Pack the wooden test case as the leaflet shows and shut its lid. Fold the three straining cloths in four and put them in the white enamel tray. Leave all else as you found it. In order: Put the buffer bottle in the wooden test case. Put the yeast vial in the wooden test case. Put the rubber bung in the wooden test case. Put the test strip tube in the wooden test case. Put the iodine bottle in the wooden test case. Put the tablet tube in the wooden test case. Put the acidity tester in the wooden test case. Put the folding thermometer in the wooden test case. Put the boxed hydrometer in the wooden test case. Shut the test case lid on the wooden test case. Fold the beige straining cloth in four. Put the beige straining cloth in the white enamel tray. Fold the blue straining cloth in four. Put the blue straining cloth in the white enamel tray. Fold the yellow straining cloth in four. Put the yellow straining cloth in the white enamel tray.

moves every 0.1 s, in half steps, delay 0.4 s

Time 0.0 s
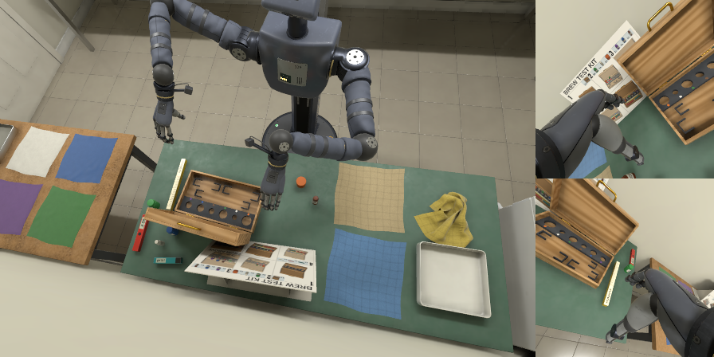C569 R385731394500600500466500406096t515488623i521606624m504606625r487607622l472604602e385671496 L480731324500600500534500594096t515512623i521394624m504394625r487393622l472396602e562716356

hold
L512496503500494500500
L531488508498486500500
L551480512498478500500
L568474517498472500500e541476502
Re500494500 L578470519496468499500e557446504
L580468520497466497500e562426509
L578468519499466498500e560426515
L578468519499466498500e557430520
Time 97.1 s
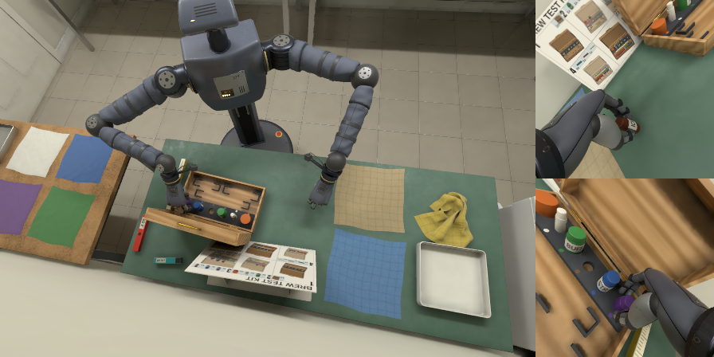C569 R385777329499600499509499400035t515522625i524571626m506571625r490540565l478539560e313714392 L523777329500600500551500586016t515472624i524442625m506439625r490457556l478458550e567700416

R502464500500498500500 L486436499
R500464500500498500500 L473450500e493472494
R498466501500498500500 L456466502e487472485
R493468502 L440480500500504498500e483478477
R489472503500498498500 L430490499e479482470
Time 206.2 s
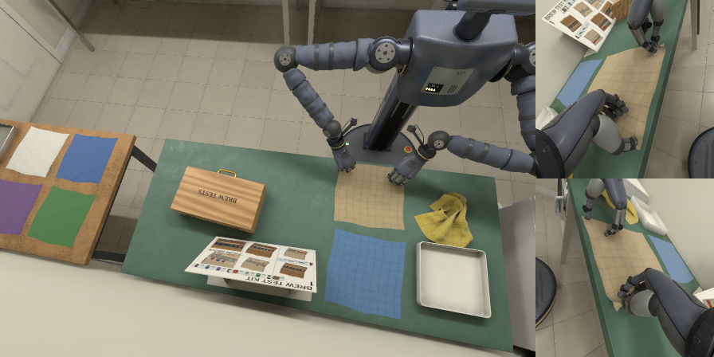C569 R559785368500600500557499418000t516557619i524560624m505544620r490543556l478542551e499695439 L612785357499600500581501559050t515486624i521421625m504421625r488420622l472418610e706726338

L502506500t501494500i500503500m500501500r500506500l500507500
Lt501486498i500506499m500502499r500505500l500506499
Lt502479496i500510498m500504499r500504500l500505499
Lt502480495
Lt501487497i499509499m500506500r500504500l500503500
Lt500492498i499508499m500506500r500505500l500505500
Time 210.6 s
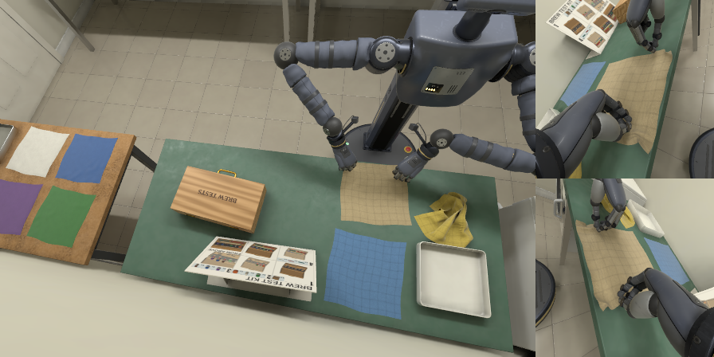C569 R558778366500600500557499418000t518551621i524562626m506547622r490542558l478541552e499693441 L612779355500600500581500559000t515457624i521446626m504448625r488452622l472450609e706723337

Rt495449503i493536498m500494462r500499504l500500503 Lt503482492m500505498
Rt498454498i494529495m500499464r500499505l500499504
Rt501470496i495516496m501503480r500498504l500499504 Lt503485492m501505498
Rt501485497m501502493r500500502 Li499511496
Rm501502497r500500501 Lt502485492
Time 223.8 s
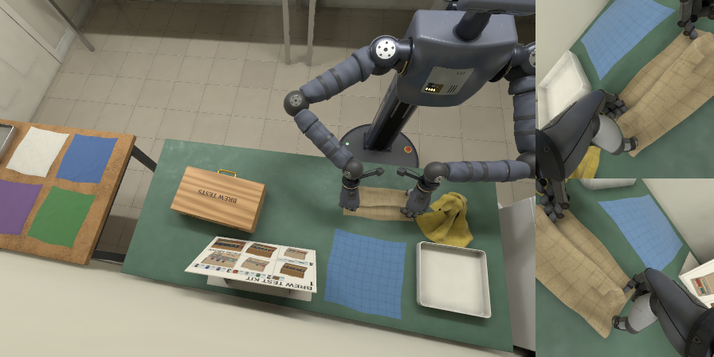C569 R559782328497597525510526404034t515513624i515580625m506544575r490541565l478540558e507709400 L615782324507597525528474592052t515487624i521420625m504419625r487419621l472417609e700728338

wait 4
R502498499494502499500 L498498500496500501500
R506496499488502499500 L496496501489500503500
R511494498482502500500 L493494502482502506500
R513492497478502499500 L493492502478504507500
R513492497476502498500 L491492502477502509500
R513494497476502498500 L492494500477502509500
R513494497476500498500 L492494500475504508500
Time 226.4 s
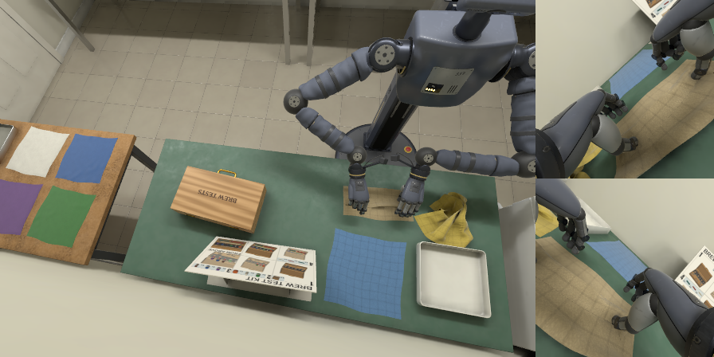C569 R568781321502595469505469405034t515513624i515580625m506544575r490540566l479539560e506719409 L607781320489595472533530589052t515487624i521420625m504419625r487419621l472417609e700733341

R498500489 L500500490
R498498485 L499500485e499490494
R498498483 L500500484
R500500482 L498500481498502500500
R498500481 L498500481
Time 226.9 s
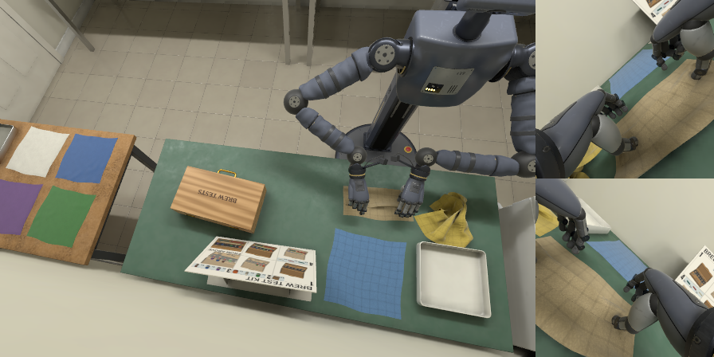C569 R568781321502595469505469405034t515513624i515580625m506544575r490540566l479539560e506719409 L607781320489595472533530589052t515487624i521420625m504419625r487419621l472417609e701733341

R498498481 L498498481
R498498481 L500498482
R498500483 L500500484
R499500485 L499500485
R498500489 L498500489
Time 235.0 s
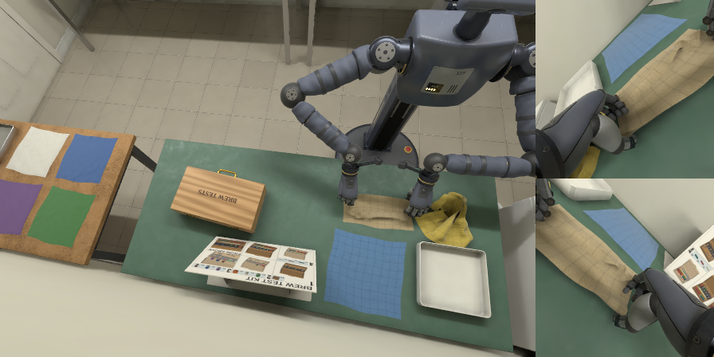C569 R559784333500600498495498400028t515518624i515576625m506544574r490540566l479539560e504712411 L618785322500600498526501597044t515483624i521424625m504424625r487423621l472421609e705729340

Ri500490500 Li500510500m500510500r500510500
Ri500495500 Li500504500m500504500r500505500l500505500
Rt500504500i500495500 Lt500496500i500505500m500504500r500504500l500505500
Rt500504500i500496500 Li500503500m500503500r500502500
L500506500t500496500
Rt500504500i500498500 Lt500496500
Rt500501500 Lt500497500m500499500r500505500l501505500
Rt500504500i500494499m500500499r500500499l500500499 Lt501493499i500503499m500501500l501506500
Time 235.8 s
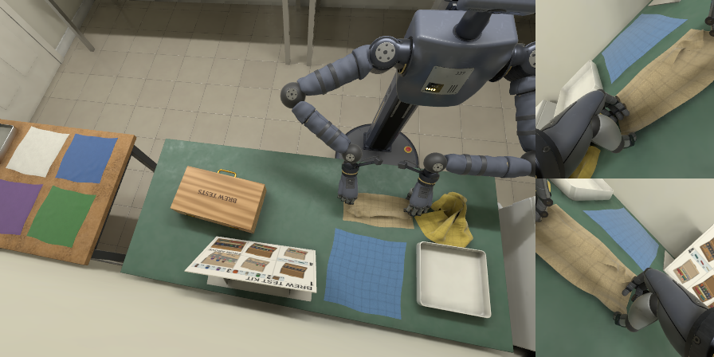C569 R559784333500600498495498400022t515520624i515570625m506544574r490540566l479539560e504712411 L618784322500600499526501597034t515479624i521430625m504430625r487430621l472428609e705729339

Rt501508498i501490497m500500497r500500497l501500497 Lt501491498i500505499m500502500r500505500
Ri501490498
Rt501508499m500500497r500500497l501500497 Lt500495499i500503500m500502500l500501500
Rt500504500m500500497r500500497l501500497 L502504500t500497500i500502500r500501500l500502500
Rm500500497r500500497 Li500502500m500501500r500501500
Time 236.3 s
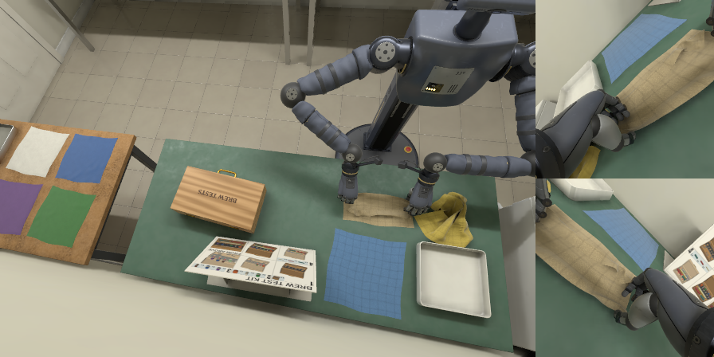C569 R559784333500600498495498400017t515524624i515567625m506544574r490540566l479539560e504712411 L618784322500600499526501597028t515476624i521433625m504433625r487436621l473434609e705729340

Rt500501500m500500497r500500497l500500498 Lt500499500m500501500r500502500l500502500
Rt499500500i500501501m500500497r500501498l500501499 Lt499502500r500502500l500502500
Rt500502499i500499500m500500499 Lt500499500i500502500m500502501r500502500
Rt500506499i501495499m500500498l500501499 Lt500495499i500504499m500502500
Rt500507499i501494499m500501498r499501498 L500506500m500502500l500501500
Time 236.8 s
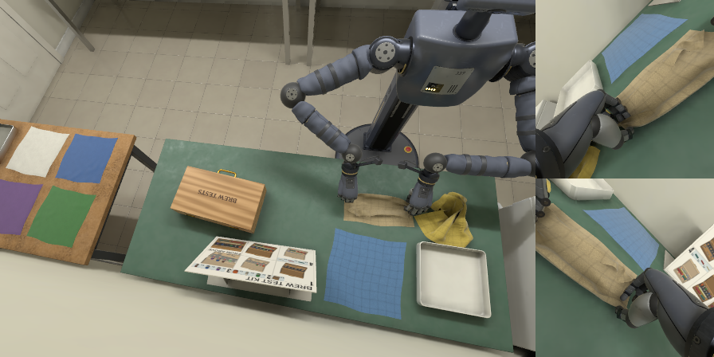C569 R559785333500600498495498400004t516532623i516557624m507544569r490540561l479539555e504712411 L618785322500600498526502597016t516467623i521438625m504436624r487439621l473437609e705729340

Rm500500497l500501498 Lt500495499i500504499m500502500r500502500l500502500
R500504500t500505499i500496499m500501498r500501498 L501506502
Rt500505499i500496499
Rr500501499 Lt500497499m500501500r500501500l500501500
Rt500505499i501495499m500500499l500501499 Li500502500r500501500
Rt500506499r499501499 L500508500
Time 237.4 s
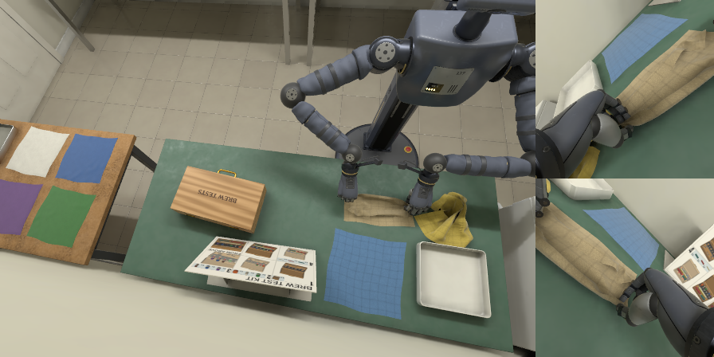C569 R559785333500600498495498400000t516536623i517553623m507545565r490541558l479541553e504712411 L618785322500600498526502597009t516464622i521442624m504439624r487442621l473440609e705729340

Ri501495498
Rt500507498i501494498r500501499 Lm500501501r500501500l500501500
hold
R499504498 L502508500502500500500
Lt500497500i500502500m500501500r500501500
hold
Ll500501500
Lt500496499i499503499m500502500r500501500
L500506502l500501500
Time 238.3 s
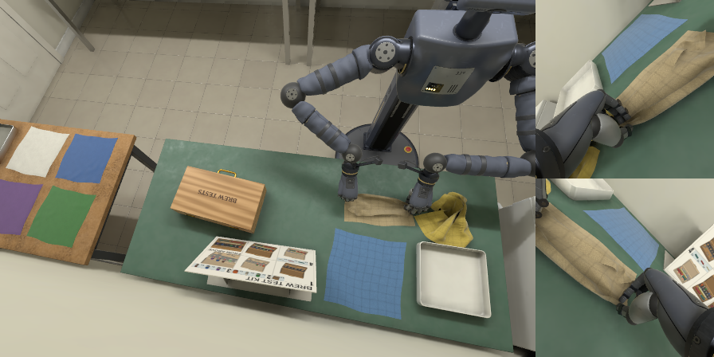C569 R559785333500600498495498400000t516537623i517552624m507545562r490543556l478542551e504712411 L618785322500600498526502597005t516462622i521443624m504441624r487444621l472443609e705729340

R498500500 L501504502r500501500l500501500
R498494500 L502498500r500501500
R500488498t500507498 L500490500
R502482499 L500484500t500497499m500501500
R500482500 L500482500
R500482500i501494498 L500484500i500503500l500501500
R500482500 L500484500
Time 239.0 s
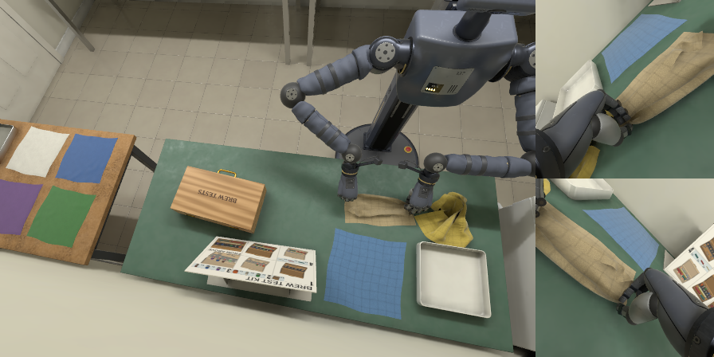C569 R559784333500600498495498400000t516537623i517551624m507545562r490543556l478542551e504711411 L618785322500600499526501597002t516461622i520444624m504443624r487446621l472444609e705729340

R500484500t500507498 L500484500t500497499m500501500r500501500
R500488500 L500488500t500496499i500503499
R500492500t500508498 L500492500r500501500
Lm500501500l500501500
Ri501493498 Li500503499m500502500r500501500
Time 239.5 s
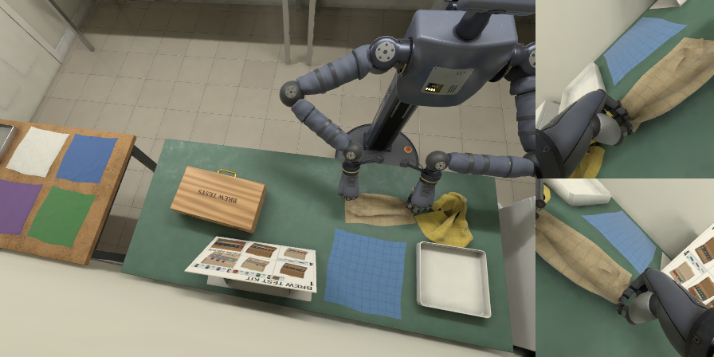C569 R559779332500600498495498400000t516537623i517551624m507545562r490543556l478542551e503710411 L618780322500600499526501597001t516460622i520445625m504444624r487447621l472445609e705728339

Li500504499
Rt500508497
Rt500509497i501492497 Lt500495499r500501500
Ll500501500
L500498500i500504499
R500494498 L500494498t500494498m500502499r500501500
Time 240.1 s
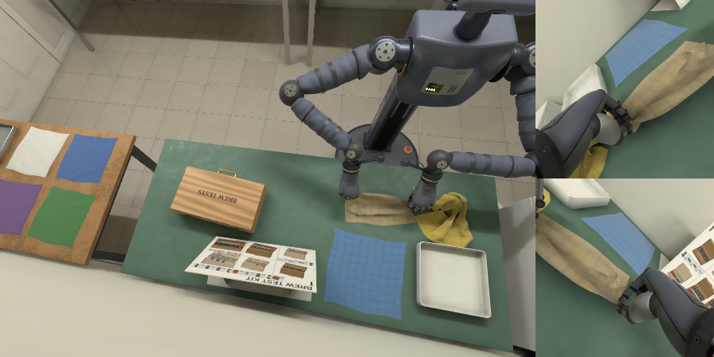C569 R559778332500600498495498400000t516537624i517551625m507545562r490543556l478542551e503709412 L618778322500600499526501597001t516461623i521445625m504445625r487448621l472446609e705727339

R499488496 L499488496i500505498l501501500
R499480494 L499482494
R500478492 L500478492
R498476491 L500476492
R498476491 L498476491e498482491
R500476492 L498476491
R499480494 L499480494
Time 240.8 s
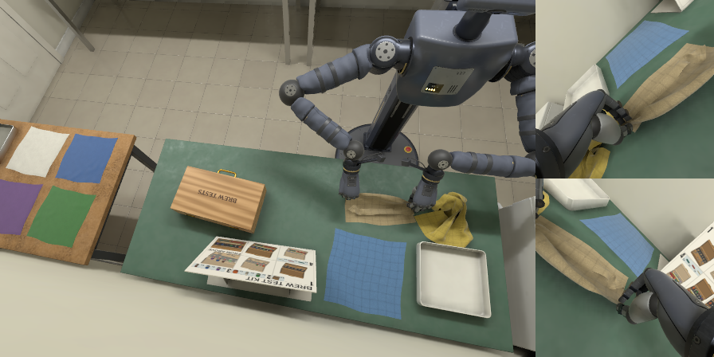C569 R559775332500600498495498400000t516537624i517551625m507545562r490543556l478542551e503708411 L618776321500600499526501597000t516460623i521445625m504445625r487450622l473448609e705726338

R499486496 L499484494
R499490496 L499490496
R500494498
hold
L500500500
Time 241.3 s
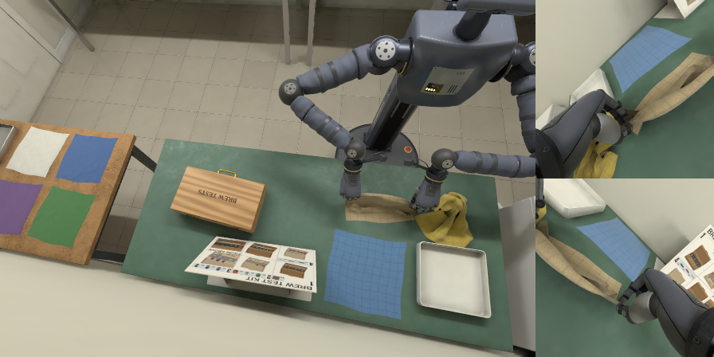C569 R559769329500600498495498400000t516537624i517551625m507545562r490543556l478542551e502706411 L617770319500600499526501597000t516460623i521445625m504445625r487450621l473448609e705722336

R500500500
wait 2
R499492494500498500500 L500490498
R497482489500496500500 L501480494500498500500
R496472483502494500500 L504470491
R493468478502492500500 L504464491500498500500
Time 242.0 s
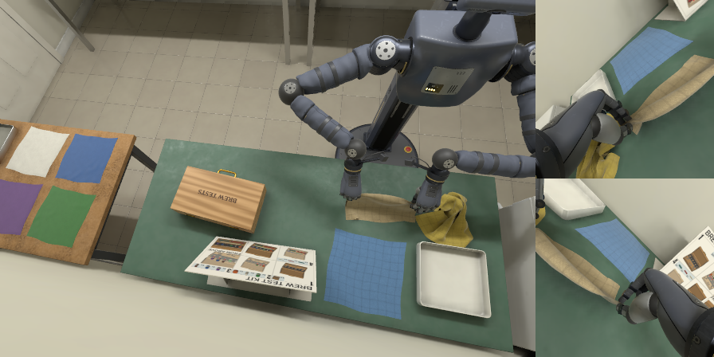C569 R558768329500600498495498400000t516537624i517551625m507545562r490543556l478542551e502706410 L617768318500600499526501597000t516460623i521445625m504445625r487450621l473448609e705722336

R494466476500492500500 L502462490500496500500
R494466476500492500500 L502464490
R496470476502492500500 L502468492502496499500e496480493
R498474475502492500500 L503474495502494499500e496480493
R498478473500490500500 L502480499500490500500
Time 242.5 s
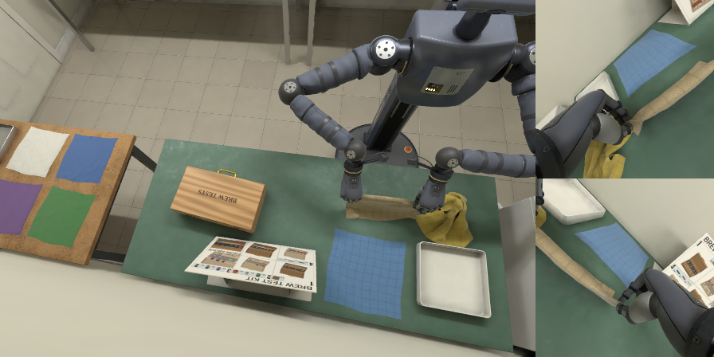C569 R557762325500600499500499400000t515537624i517551625m507545562r490543556l478542551e502704409 L618762317500600499524501597000t516460623i521445625m504445625r487450621l473448609e705719335

R498482473500486500500e504490484 L502482500500486500500
R500486473500484500500e504488483 L501488502500484500500
R503490472500484500500 L501492504500484500500
R505494470500484500500 L501494504500486500500
R505494470500484500500 L501494504500486500500
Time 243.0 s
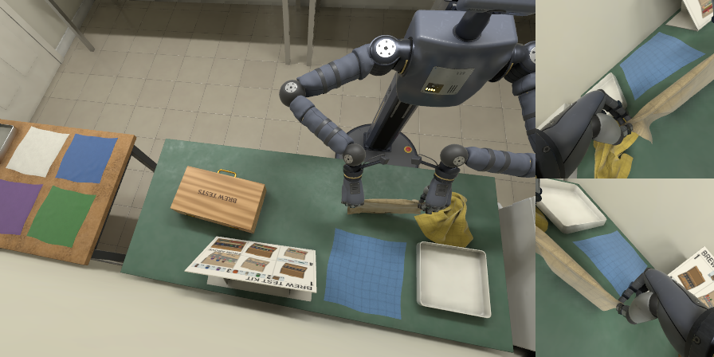C569 R556755318500600500508500400000t515537624i517551625m507545562r490543556l478542551e503702405 L618754315500600500519500598000t516460623i521445625m504445625r487450621l473448609e704714333

R505492470500484500500 L503494505500484500500
R503492470498484500500 L502494507500484498500
R503492470498484500500 L501494506500484498500e484492496
R505494472500484500500 L501494504500484500500e487484495
R504494474500486500500 L501494504500486500500
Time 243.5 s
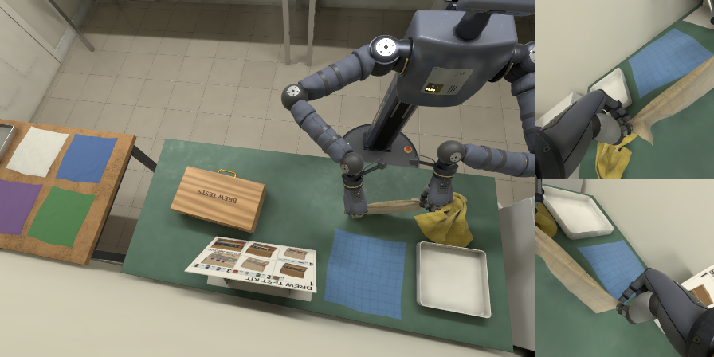C569 R557752310500600500523500403000t515537624i517551625m507545562r490543556l478542551e505701399 L618752316500600500504500600000t516460623i521445625m504445625r487450621l473448609e700714333

R504494476500488500500 L501496504500488500500e491484496
R502496482500490500500 L501496504500492500500
R501498488500494500500 L501496502500494500500e497482495
R499498494
hold
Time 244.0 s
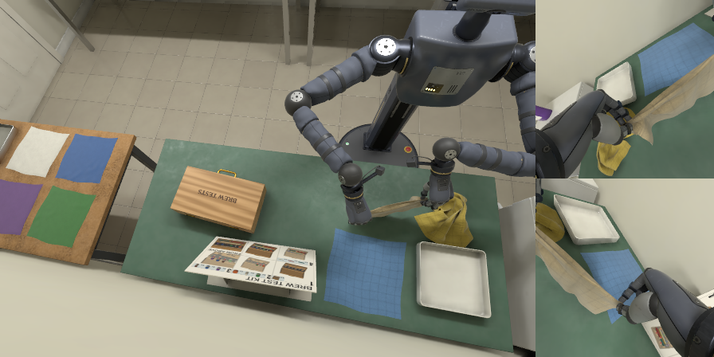C569 R559750302500600500538500407000t515537624i517551625m507545562r490543556l478542551e508701393 L619750317500600500489500599000t516460623i521445625m504445625r487450621l473448609e695713332

hold
hold
hold
hold
hold
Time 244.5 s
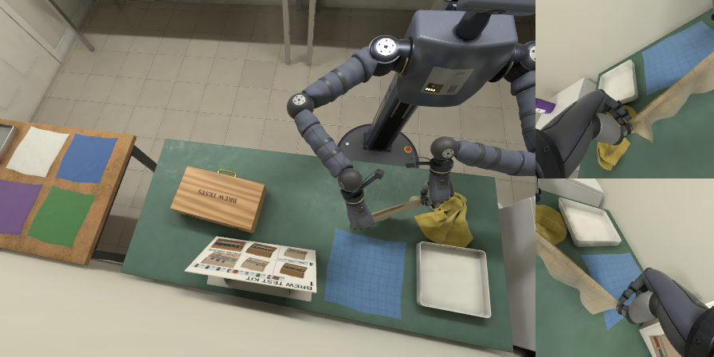C569 R559749299500600500543500410000t515537624i517551625m507545562r490543556l478542551e510701390 L619749318500600500484500599000t516460623i521445625m504445625r487450621l473448609e694709331

hold
hold
hold
R498500501500500500500
hold
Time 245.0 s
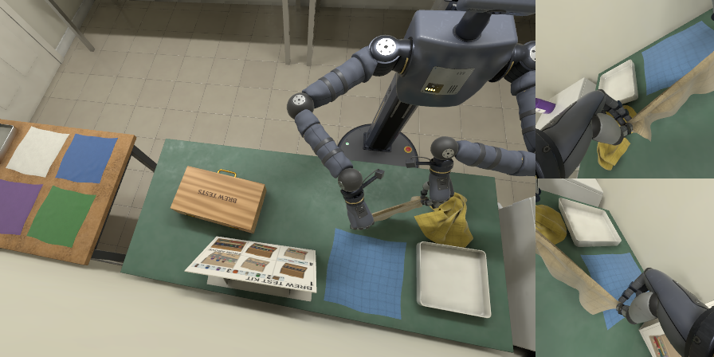C569 R559749299500600500543500410000t515537624i517551625m507545562r490543556l478542551e510701390 L619749318500600500484500599000t516460623i521445625m504445625r487450621l473448609e694709331

hold
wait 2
R496504507498500500500 L501504506498500500500e496494499
R494510515 L497510514e492490498
R490516522498500500500 L492516523498500500500e488488497
R489520526496500499500 L491520527496500499500e486486497
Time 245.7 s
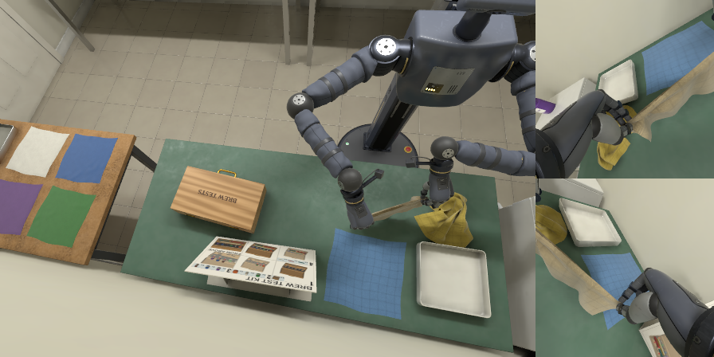C569 R559749299500600500543500410000t515537624i517551625m507545562r490543556l478542551e510701390 L619749318500600500484500599000t516460623i521445625m504445625r487450621l473448609e694709331

R491522529496500499500 L493520529496500499500e480480497
R491522529497500497500 L493520529496500499500e478476497
R490524531497500497500 L493522529496500499500e476482498
R489524530 L491522529e477496501
R489524528496500499500 L491522527498500500500e477494501
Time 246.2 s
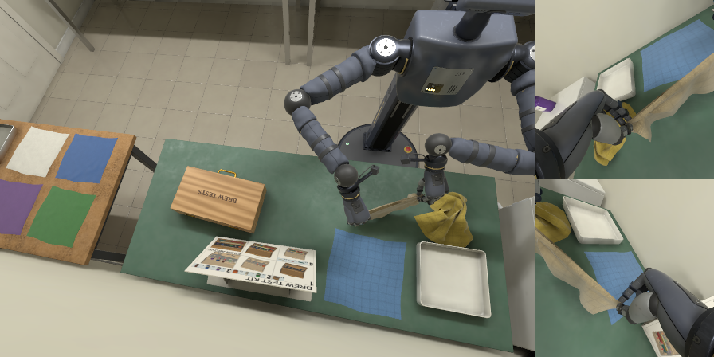C569 R557753304501600497543497410000t515537624i517551625m507545562r490543556l478542551e507702395 L617753323500600497484503599000t516460623i521445625m504445625r487450621l473448609e692707331

R491524527 L494524525496500499500e475488500
R491524529499500498500 L494524525e475496502
R491524529497500497500 L491524527498500500500
R491524527 L493524527496500499500
R491524527496502499500 L493524527
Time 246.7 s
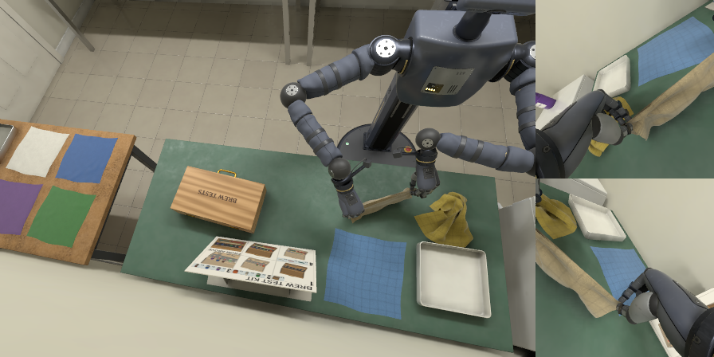C569 R555759311502600494543494410000t515537624i517551625m507545562r490543556l478542551e504703404 L615759330501600494483506598000t516460623i521445625m504445625r487450621l473448609e686703330

R489526526 L494524525496500499500
R491524527498500500500 L494524525
R491524527497500497500 L494524525496500499500
R491526527 L494524525
R489526528498500500500 L494524525498500500500e483530512
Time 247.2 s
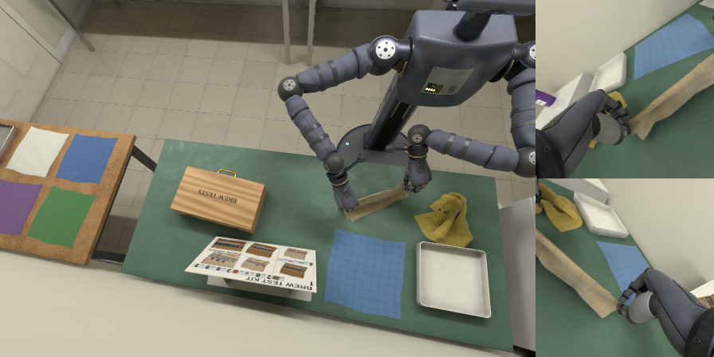C569 R553766318504600491543490410000t515537624i517551625m507545562r490543556l478542551e502704411 L612766337502600491484509598000t516460623i521445625m504445625r487450621l473448609e679705331

R489524526496500499500 L491524527496500499500e484544517
R491524527496500499500 L493524527496500499500e487550519
R491526527497500497500 L494524525496500499500
R491524527 L494524525496500499500
R491526527498500500500 L494524525e475508510
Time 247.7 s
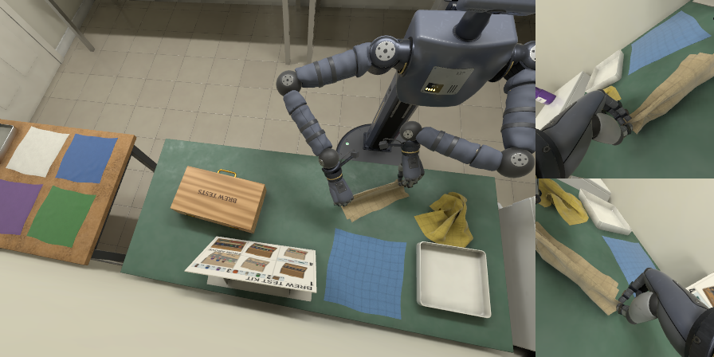C569 R550773325505599489543488410000t515537624i517551625m507545562r490543556l478542551e501704418 L610773344502599488484513598000t516460623i521445625m504445625r487450621l473448609e673712334

R492522523496500499500 L494522523498500500500e473500508
R493518521 L495518519496500499500e477502509
R494514517498500500500 L496514516e484504508
R495512511 L497512512e488502505
hold
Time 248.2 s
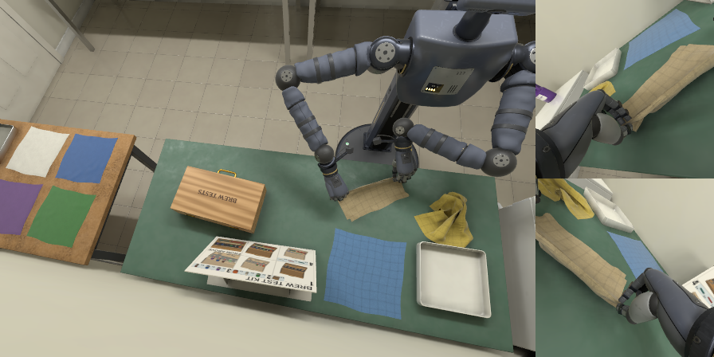C569 R548780332507599486542484411000t515537624i517551625m507545562r490543556l478542551e500703424 L608780351503599484484516597000t516460623i521445625m504445625r487450621l473448609e668720338

R499502504
hold
L502500500
R500500500
hold
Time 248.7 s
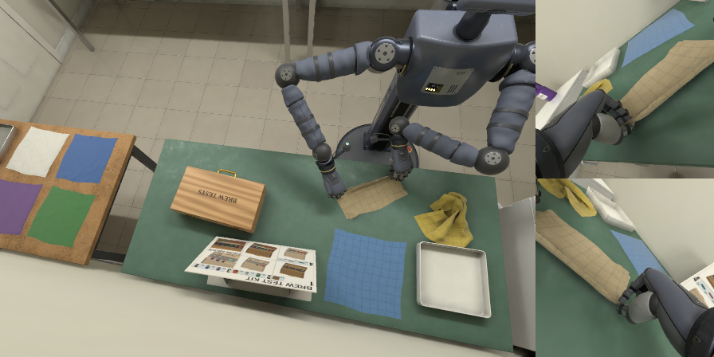C569 R547783335507598484542483411000t515537624i517551625m507545562r490543556l478542551e500703427 L607783354503598483484517597000t516460623i521445625m504445625r487450621l473448609e663721340

hold
R497500503i501493497 L501500502500502500500
R497500505498502500500t500504499i500498499m500499503r500499502l500499501 L501500504500504502500t500499499i500501499m500499500r500496501l499496501
R498500508498504500500t500496500i499508500m500497505r500498506l501498505 L500500508500506502500t499507501i500493501m500493501r500490500l499492500e506510501
R498498510500504498500t500490501i498515501m499500507r500499506l501497506 L500498510500506502500t499513501i500489500m500489500r500487500l499485500e510514502
R499498512500504498500t500489501i498515501m499500508r500498505l501498506 L498498510501506504500i500489500m500490500r501491499l500489500e510512502
R499500512498504500500r500498504l500499504 L498500510501508504500i500494500r500491500l500492500e510512502
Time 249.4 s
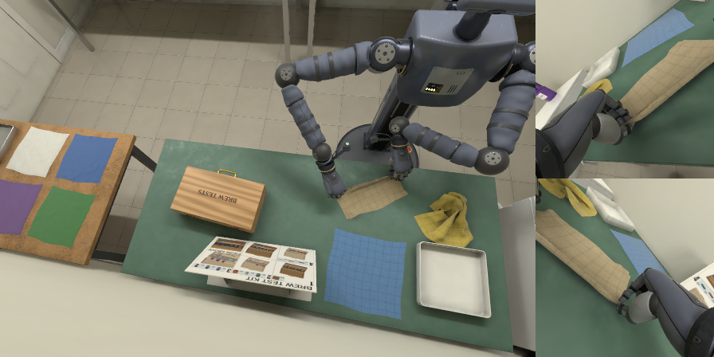C569 R547783336507598484542483411000t515537624i517551625m507545562r490543556l478542551e500703427 L607783354503598483484517597000t516460623i521445625m504445625r487450621l473448609e663721340

R497500512498504500500t500497500r500499503l500500502 L498500510499508504500l501495500e508514502
R497500512498504500500i500501500m500500502l500500501 L498500510499508504500e508512502
R498500510498504500500m500500501r500501501 L498500510499508504500e507512504
R498500510500504500500 L498500510499508504500e509514504
R498500510500504500500r500500501 L498500510499506504500e509516504
